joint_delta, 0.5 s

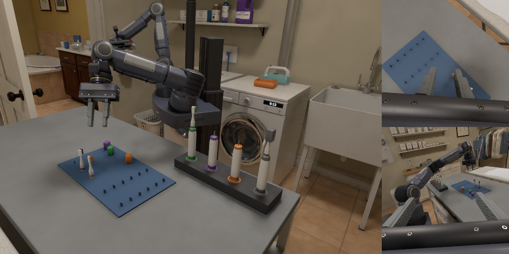R joints 23 2 6 119 59 93 59, 317 -117 334, -5 100 -7, 100 5 -8, 110. L joints 69 60 100 73 65 -99 66, 503 602 196, 19 50 -84, 93 -36 -1, 32. Torso joints 522. Base. Camera 508 1372 502, -35 -85 -40, -93 36 3

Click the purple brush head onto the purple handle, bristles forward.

R500499500501500501499500 L363617371454390499721500 B500500500
